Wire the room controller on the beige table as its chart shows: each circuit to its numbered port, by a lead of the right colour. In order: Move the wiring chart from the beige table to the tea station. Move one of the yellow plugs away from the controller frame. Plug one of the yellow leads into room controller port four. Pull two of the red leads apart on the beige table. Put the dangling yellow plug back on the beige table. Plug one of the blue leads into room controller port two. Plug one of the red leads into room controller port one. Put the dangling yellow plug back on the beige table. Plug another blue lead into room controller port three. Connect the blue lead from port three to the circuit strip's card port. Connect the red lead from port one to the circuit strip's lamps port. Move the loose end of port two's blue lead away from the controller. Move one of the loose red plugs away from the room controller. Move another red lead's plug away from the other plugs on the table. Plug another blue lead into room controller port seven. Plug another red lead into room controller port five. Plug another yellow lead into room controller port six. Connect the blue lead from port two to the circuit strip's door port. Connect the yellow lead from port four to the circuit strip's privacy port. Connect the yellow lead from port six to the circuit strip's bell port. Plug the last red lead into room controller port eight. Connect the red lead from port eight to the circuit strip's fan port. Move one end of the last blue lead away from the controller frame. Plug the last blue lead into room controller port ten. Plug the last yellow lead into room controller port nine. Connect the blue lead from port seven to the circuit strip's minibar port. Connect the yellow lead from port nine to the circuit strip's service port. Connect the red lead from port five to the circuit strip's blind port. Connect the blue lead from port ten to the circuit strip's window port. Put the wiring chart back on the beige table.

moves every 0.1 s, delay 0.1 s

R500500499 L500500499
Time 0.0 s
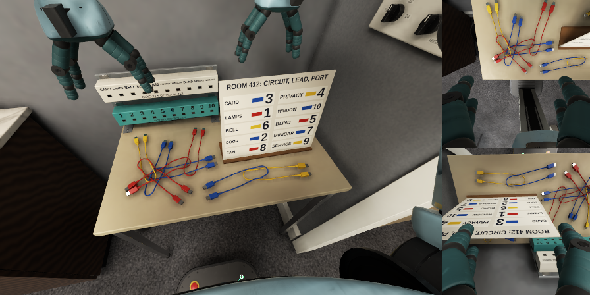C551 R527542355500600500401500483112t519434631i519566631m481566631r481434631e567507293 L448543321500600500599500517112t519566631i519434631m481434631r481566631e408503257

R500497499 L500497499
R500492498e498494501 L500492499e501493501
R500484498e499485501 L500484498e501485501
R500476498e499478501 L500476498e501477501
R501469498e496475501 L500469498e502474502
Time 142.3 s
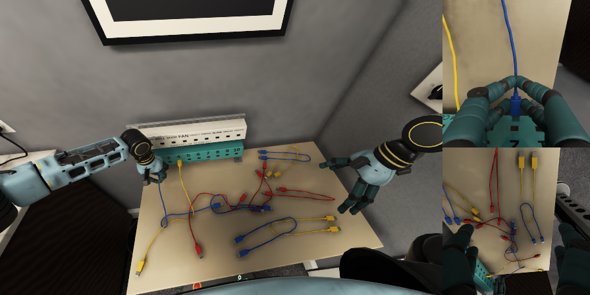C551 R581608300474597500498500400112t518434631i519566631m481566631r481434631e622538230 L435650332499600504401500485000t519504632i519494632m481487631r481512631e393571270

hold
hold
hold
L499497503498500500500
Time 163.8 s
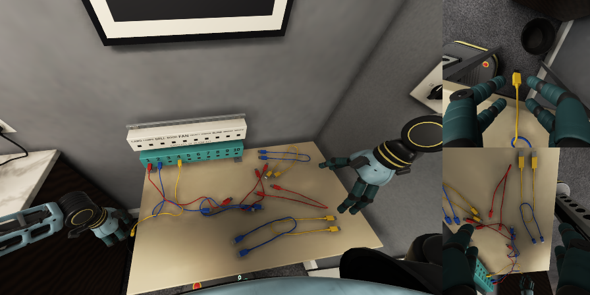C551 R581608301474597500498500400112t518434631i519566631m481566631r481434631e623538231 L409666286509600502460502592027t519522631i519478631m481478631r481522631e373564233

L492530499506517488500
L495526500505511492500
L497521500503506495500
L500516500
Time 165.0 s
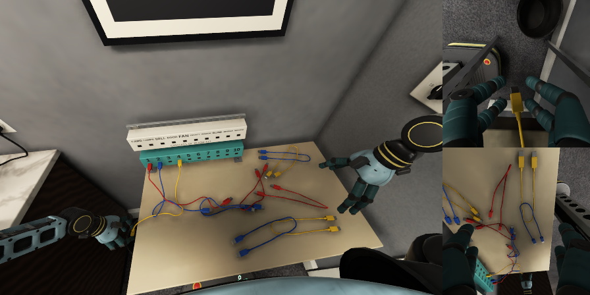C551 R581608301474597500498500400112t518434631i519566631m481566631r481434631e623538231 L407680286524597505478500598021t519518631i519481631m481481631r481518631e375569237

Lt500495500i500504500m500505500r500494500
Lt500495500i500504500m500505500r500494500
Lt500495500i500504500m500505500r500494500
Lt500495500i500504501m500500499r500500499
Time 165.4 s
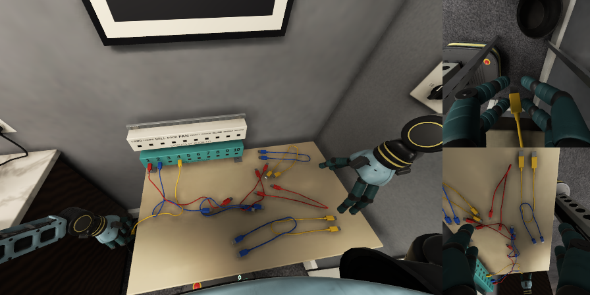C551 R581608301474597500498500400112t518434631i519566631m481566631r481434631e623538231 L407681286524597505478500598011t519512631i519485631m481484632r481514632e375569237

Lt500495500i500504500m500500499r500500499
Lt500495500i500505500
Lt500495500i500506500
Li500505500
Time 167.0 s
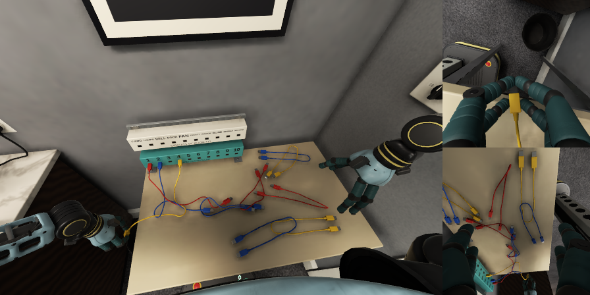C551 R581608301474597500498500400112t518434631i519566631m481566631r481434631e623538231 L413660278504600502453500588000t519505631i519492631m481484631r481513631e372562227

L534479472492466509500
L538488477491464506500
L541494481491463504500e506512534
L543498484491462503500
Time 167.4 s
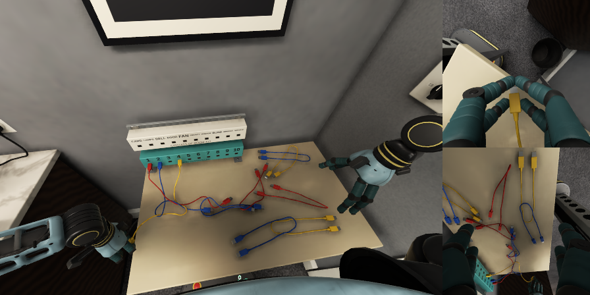C551 R581608301474597500498500400112t518434631i519566631m481566631r481434631e623538231 L425654270497600493421502562000t519505631i519492631m481484631r481513631e373564233

L543499485492462503500
L543499485492462502500
L543499484492462502500i500503498
L543499484492462501500
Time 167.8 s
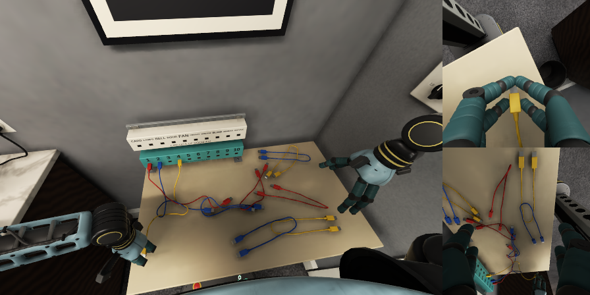C551 R581608301474597500498500400112t518434631i519566631m481566631r481434631e623538231 L440654264498598483402502520000t519505631i519492631m481484631r481513631e377570244

L542500485492463502500
L539502487493466501500
L536505489493470500500
L531508492494476499500i500504499
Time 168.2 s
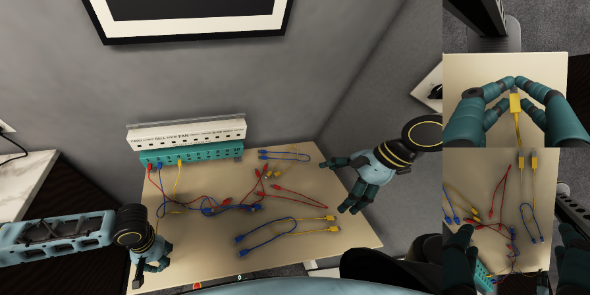C551 R581608301474597500498500400112t518434631i519566631m481566631r481434631e622538231 L454654260505597475402499479000t519504631i519491630m481484631r481513631e382577251

L529511495495480498500
L526513496496483498500
L525513496496484497500
L521511497497487498500
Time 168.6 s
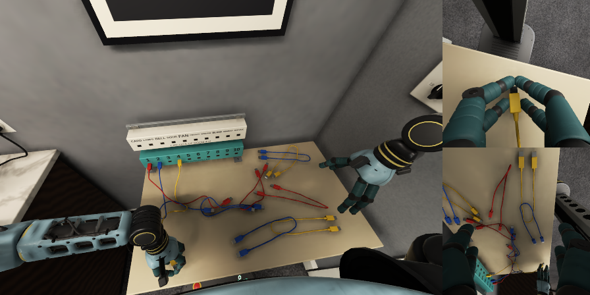C551 R581608301474597500498500400112t518434631i519566631m481566631r481434631e622538231 L464659258513595471409499458000t519504631i519491631m481484631r481513631e387583255

L516508498498490498500
L509504498499494499500t500499499
Lm500505498
hold
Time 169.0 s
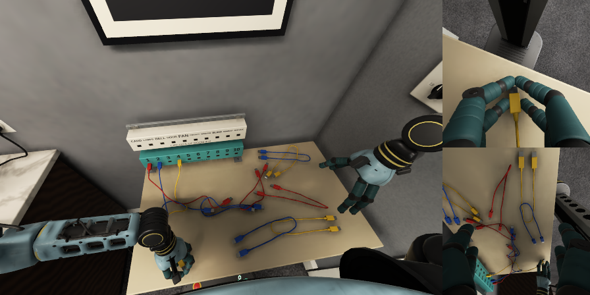C551 R581608301474597500498500400112t518434631i519566631m481566631r481434631e622538231 L468661258516594470414499450000t519505631i519492631m481484631r481512631e389586255

L500500499t500498499
hold
hold
hold
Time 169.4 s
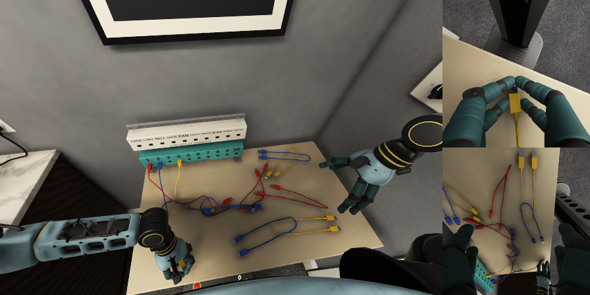C551 R581608301474597500498500400112t518434631i519566631m481566631r481434631e622538231 L468661258517594470414499450000t519505631i519492631m481484631r481512631e389586255

L499501499500499499500t500499500i500502499r500496499
L499502498t500505500i500497500m500501499r500501499
Lt500513501i500489501m500497500r500506500
Lt500516500i500486500m500495500r500508500
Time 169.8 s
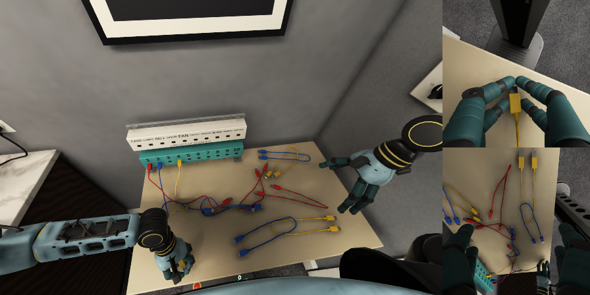C551 R581608301474597500498500400112t518434631i519566631m481566631r481434631e622538231 L468661258518594470414500449006t519510631i519489631m481483631r481515631e388586255

Lt500512500i500489500m500495500r500507500
hold
Lt500501500i500498500
L500497499
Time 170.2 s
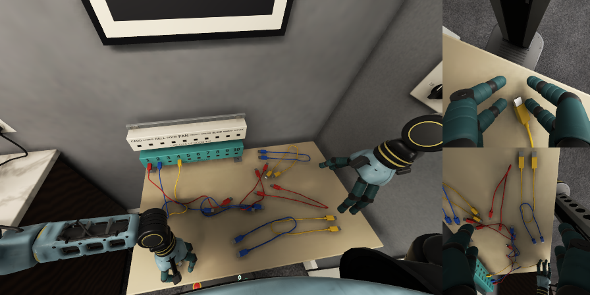C551 R581608301474597500498500400112t518434631i519566631m481566631r481434631e622538231 L468661258518594470414500449028t519522631i519478631m481478631r481521631e388586255

L500490499
L499482499e496491502
L499474499e494487502
L499469499
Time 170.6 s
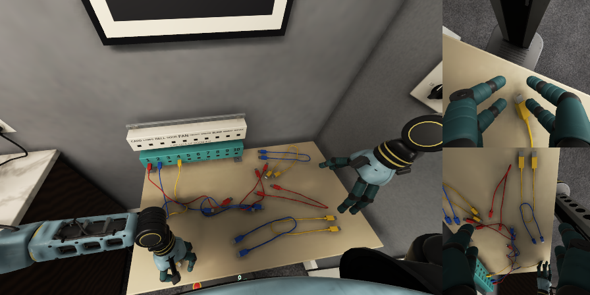C551 R581608301474597500498500400112t518434631i519566631m481566631r481434631e622538231 L468656258518594470414500449027t519521631i519478631m481478631r481522631e387583255

L500476499
hold
L500496499500500500500
hold
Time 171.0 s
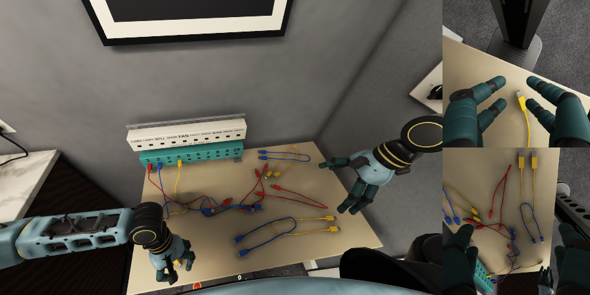C551 R581608301474597500498500400112t518434631i519566631m481566631r481434631e622538231 L468650258518594470414500449027t519521631i519478631m481478631r481522631e386581255

hold
L507498501501495500500
L515495504502488501500
L527492509504479503500
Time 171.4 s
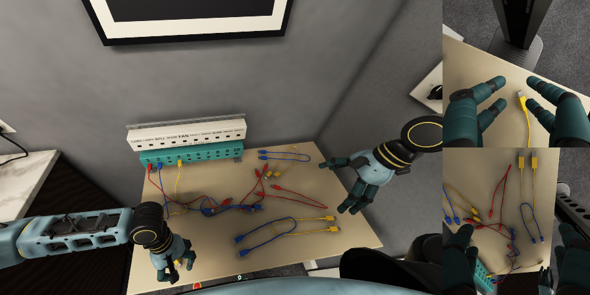C551 R581608301474597500498500400112t518434631i519566631m481566631r481434631e623538231 L470650259519594472417500444027t519521631i519478631m481478631r481522631e387582256

L535489512505473504500
L541488515505468505500
L543488516505466505500
L544492517504465506500
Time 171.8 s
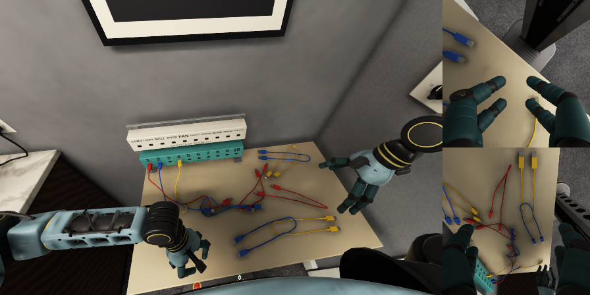C551 R581608301474597500498500400112t518434631i519566631m481566631r481434631e622538231 L483646264520597484441499419027t519521631i519478631m481478631r481522631e396588263

L544495517504465506500
L544498518503465507500e551519522
L543500518503465507500e554517520
L543502519502464508500
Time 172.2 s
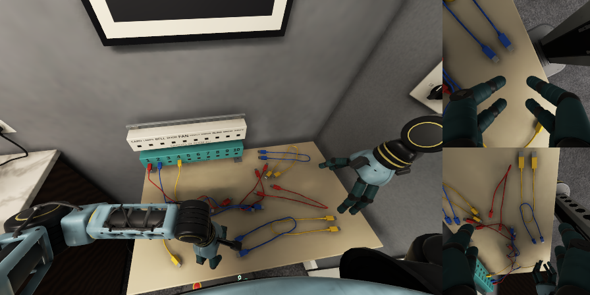C551 R581608301474597500498500400112t518434631i519566631m481566631r481434631e622538231 L498645271516599496479499402027t519521631i519478631m481478631r481522631e413595271

L543504519501464508500
L543505520501464508500
L542507520500464508500
L537511518499467507500
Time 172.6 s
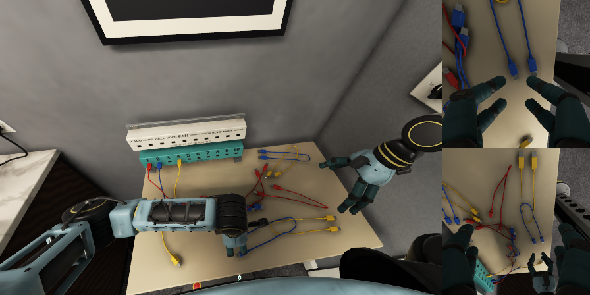C551 R581608301474597500498500400112t518434631i519566631m481566631r481434631e622538231 L513647278506600501522499402027t519521631i519478631m481478631r481522631e434599274

L531516515499472505500
L519519509500482503500
L509520504
L502514501501497500500
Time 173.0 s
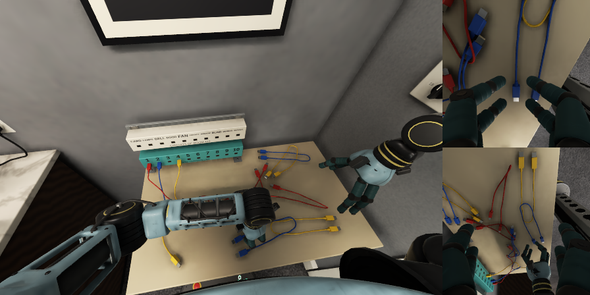C551 R581608301474597500498500400112t518434631i519566631m481566631r481434631e622538231 L521653282500600500546500411027t519521631i519478631m481478631r481522631e445601272

hold
L499502499
hold
hold
hold
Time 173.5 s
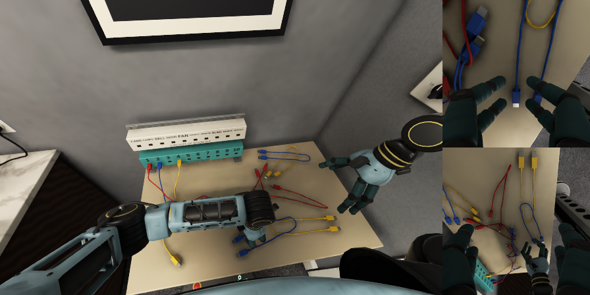C551 R581608301474597500498500400112t518434631i519566631m481566631r481434631e622538231 L522655282501600501547500412027t519521631i519478631m481478631r481522631e445602271

hold
hold
L498500499
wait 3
L498507498500501500500
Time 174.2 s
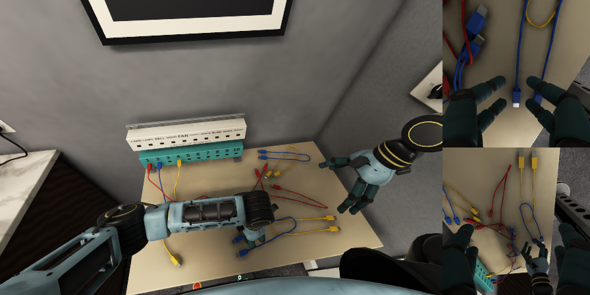C551 R581608301474597500498500400112t518434631i519566631m481566631r481434631e622538231 L521655282501600501547500412027t519521631i519478631m481478631r481522631e445602271

L497514497500502500500
L497519496
L498519497500501500500
L498516498e501501498
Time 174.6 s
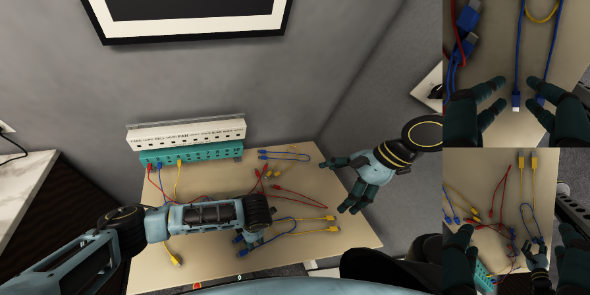C551 R581608301474597500498500400112t518434631i519566631m481566631r481434631e622538231 L521660282500600501545500411027t519521631i519478631m481478631r481522631e445603270

L499513498e501500499
L499508499
hold
hold
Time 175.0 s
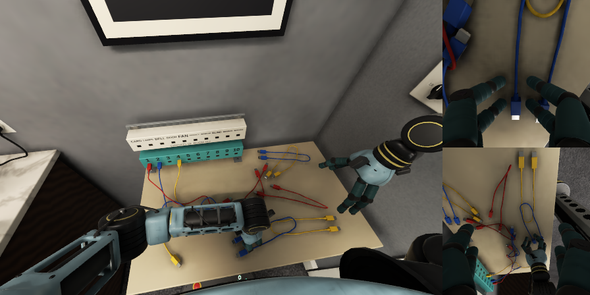C551 R581608301474597500498500400112t518434631i519566631m481566631r481434631e622538231 L521664281500600500545500411027t519521631i519478631m481478631r481522631e445603270

hold
L499500499t500495500i500504500m500504500r500495500
hold
Lt500495500i500504500m500504500
L499500499t500495500i500504500m500504500r500495500
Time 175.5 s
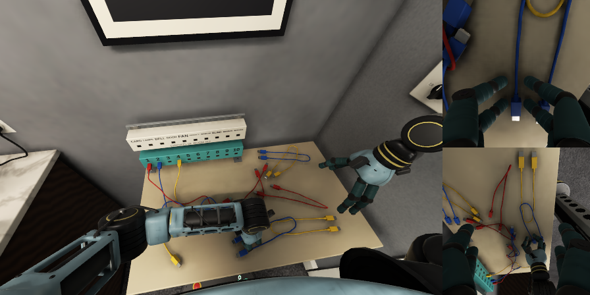C551 R581608301474597500498500400112t518434631i519566631m481566631r481434631e622538231 L520664281501600500545500411019t519517631i519482631m481482631r481517631e445604270

Lt500495500i500504500m500504500r500495500
Lt500495500i500504500m500504500r500495500
Lt500495500i500504500m500504500r500498500
Lt500495500i500504500m500499500r500501500
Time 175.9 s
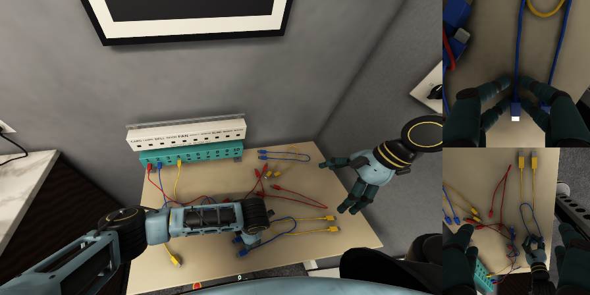C551 R581608301474597500498500400112t518434631i519566631m481566631r481434631e622538231 L520664281501600500545500411008t519510631i519486631m481484631r481514631e445604270

Lt500495500i500504500
Lt500495500i500504500
Li500504500
Lt500495500i500504500
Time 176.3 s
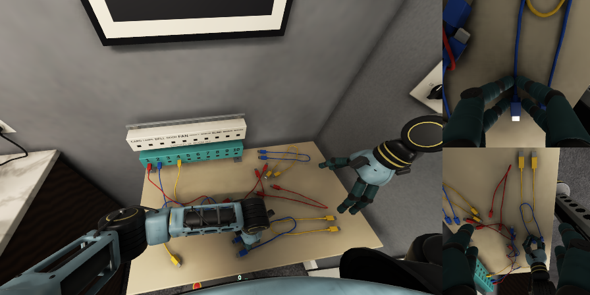C551 R581608301474597500498500400112t518434631i519566631m481566631r481434631e622538231 L520664281501600500545500411000t519505631i519490631m481483631r481515631e445604270

Lt500495500i500505500
Li500506500
L499499499i500507499
L499497499i500508499
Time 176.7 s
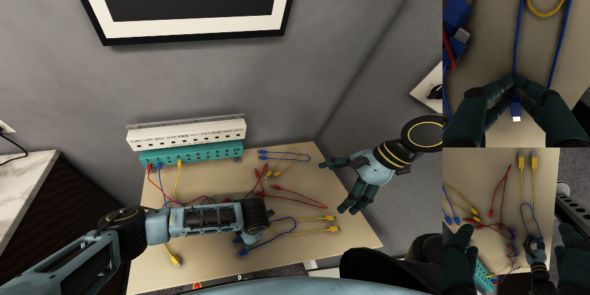C551 R581608301474597500498500400112t518434631i519566631m481566631r481434631e622538231 L520664281501600500545500411000t519504633i519491633m481483631r481515631e445604270

L499493499t500496498i500506498m500501500r500498500
L499487499t500486492i500520489m500516493r500483493
L499473499500501500500t500476485i500534477m500531484r500469483
L497462501500503500500t500471479i500541466m500536475r500464474
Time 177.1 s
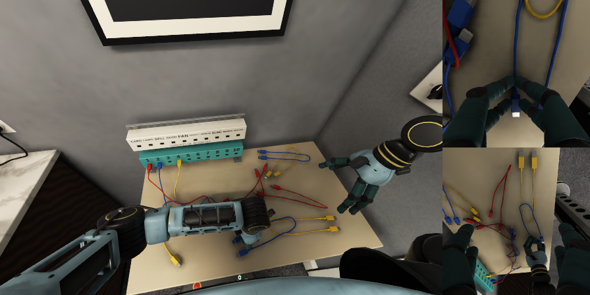C551 R581608301474597500498500400112t518434631i519566631m481566631r481434631e622538231 L520660281501600500545500411000t519502632i519492633m481493627r481504627e444603270

L487459507500510500500m500528480r500472479
L476464514500519500500t500476481
L463472522500529501500i500541467
L455479526499535501500e462476517
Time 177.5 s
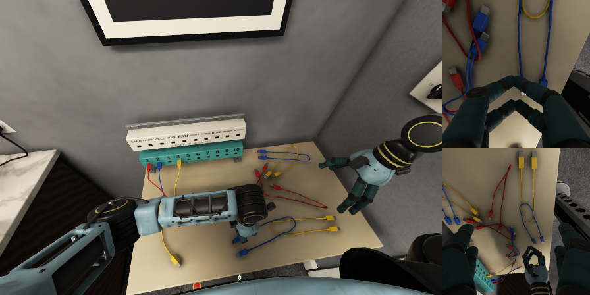C551 R581608301474596500498500400112t518434631i519566631m481566631r481434631e622538231 L514647285501600501527500404000t519502630i519493632m481494627r481504627e437598275

L450484528499539502500t500479485i500537471m500524484r500476483e458474515
L449486529500540502500t500485489i500530479m500516490r500484489e457473511
L447490529500540502500t500491494i500521487m500507496r500492495
L447494529500540501500t500497497i500510494m500498500r500502500
